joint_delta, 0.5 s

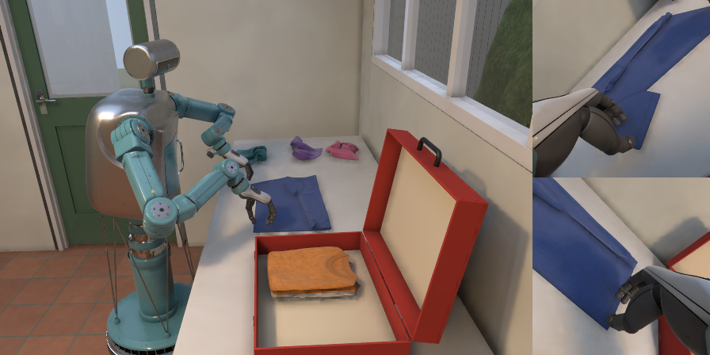R joints 40 49 -43 126 -153 83 -126, 484 -227 40, -1 0 -100, 100 1 -1, 31, tips 15 24 124, 21 70 125, 4 70 126. L joints 76 43 -96 141 24 -95 97, 389 131 41, 0 0 -100, -100 0 0, 30, tips 14 -24 124, 21 -69 125, 4 -70 125. Torso joints 238. Base. Camera 554 -1566 749, -3 92 -38, 100 1 -5

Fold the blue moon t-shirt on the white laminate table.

R475495484472468458503501t500500500i500500500m500499500 L475497470468453532507499t500500500i500500500m500500500 B500500500
